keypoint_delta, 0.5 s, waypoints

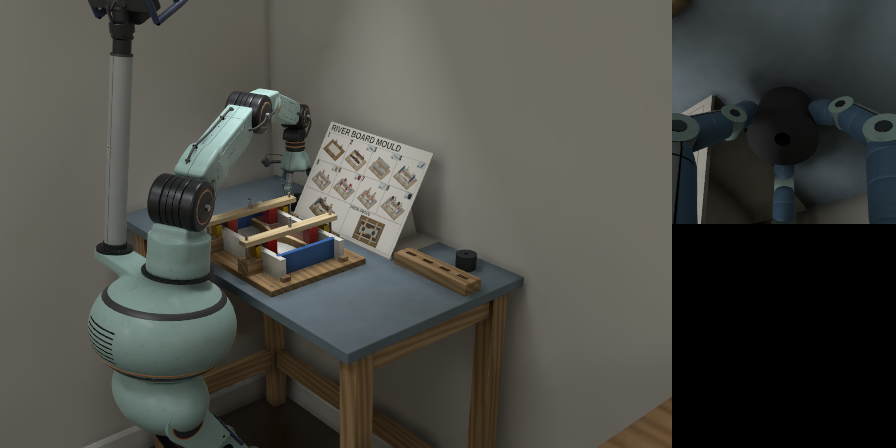R -123 897 2445, -1 100 -8, 35 8 93, 44, tips 0 -30 146, 26 14 146, -26 16 146. Base. Camera 931, 0 37 93, 100 0 0

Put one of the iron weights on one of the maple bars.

R490479496505502514495499486t500530485i463480476m537478475 B500500500
